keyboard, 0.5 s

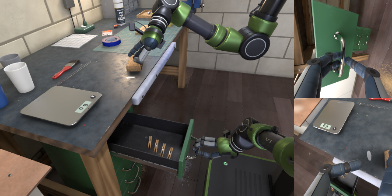R -68 300 596, -59 79 -18, -16 11 98, 59, tips 0 27 116, 12 103 128, -12 103 128. L 164 647 513, -85 42 32, 39 91 -15, 9, tips 0 13 144, 12 -13 145, -12 -13 145. Camera 691, -4 59 81, 100 7 0

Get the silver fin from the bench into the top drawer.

R> a18 f27 s12 L> z19 thumb 0 0 1 index 0 2 1 middle 0 1 1
